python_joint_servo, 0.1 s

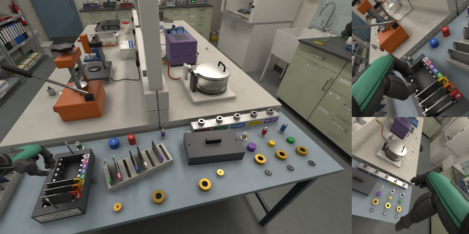R joints 68 71 -20 100 76 -105 17, 427 -415 548, 0 0 -100, 100 0 0, 96, tips 15 -12 123, 21 106 124, 4 106 125, -13 107 122, -28 104 102. L joints -30 51 22 119 48 -54 14, 395 400 169, 8 -4 -100, -100 -2 -8, 9, tips 15 -35 124, 23 -58 126, 6 -59 125, -10 -41 63, -21 -39 57. Torso joints 441. Base. Head -2 41. Camera 84 -3 649, 75 -3 -66, -4 -100 0
right.servo_j([1.189, 1.235, -0.348, 1.747, 1.320, -1.828, 0.289])
right.gripper.move(0.096)
right.move_thumb(0.015, -0.012, 0.123)
right.move_index(0.021, 0.106, 0.124)
right.move_middle(0.004, 0.106, 0.125)
right.move_ring(-0.013, 0.107, 0.122)
right.move_little(-0.028, 0.104, 0.102)
left.servo_j([-0.517, 0.892, 0.386, 2.085, 0.831, -0.944, 0.252])
left.gripper.move(0.009)
left.move_thumb(0.015, -0.035, 0.124)
left.move_index(0.023, -0.058, 0.126)
left.move_middle(0.006, -0.059, 0.125)
left.move_ring(-0.010, -0.041, 0.063)
left.move_little(-0.021, -0.039, 0.057)
torso.move(0.441)
base.move(0.000, 0.000, 0.000)
head.move(-0.037, 0.716)

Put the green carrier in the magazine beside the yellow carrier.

right.servo_j([1.193, 1.232, -0.350, 1.744, 1.317, -1.831, 0.288])
left.servo_j([-0.420, 1.028, 0.261, 2.027, 1.050, -0.887, 0.021])
left.move_thumb(0.015, -0.036, 0.124)
left.move_index(0.024, -0.058, 0.126)
left.move_ring(-0.010, -0.041, 0.065)
left.move_little(-0.021, -0.039, 0.059)
